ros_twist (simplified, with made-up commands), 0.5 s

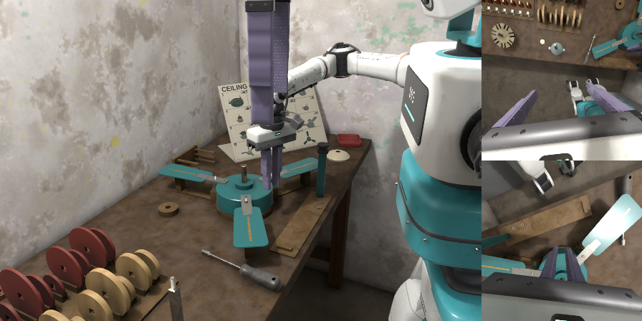R 434 -215 122, 1 0 -100, 69 73 0, 20. L 363 252 493, 0 0 -100, 0 -100 0, 128. Base. Camera 289 736 626, 21 -89 -41, -97 -22 -3

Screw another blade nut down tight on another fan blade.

right_twist: {linear: {x: -0.088, y: -0.050, z: -0.009}, angular: {x: 0.00, y: 0.00, z: 1.71}}
right_gripper: {position: 0.020}
left_twist: {linear: {x: 0.000, y: 0.000, z: 0.000}, angular: {x: 0.00, y: 0.00, z: 0.00}}
left_gripper: {position: 0.128}
cmd_vel: {linear: {x: 0.000, y: 0.000}, angular: {z: 0.000}}
